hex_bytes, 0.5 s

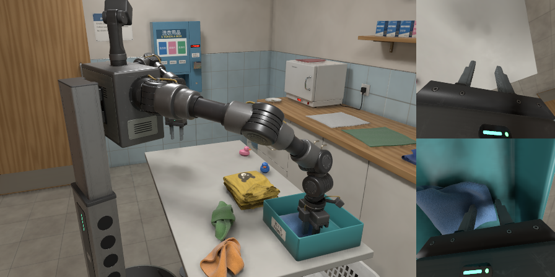R 335 702 942, -2 100 7, 31 7 -95, 42. L -181 592 1671, 0 100 0, -92 0 40, 44. Base. Camera 1533, -1 34 94, 100 2 0

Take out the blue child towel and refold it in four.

7FD80187D8008008009E080080080080080080098D800800800
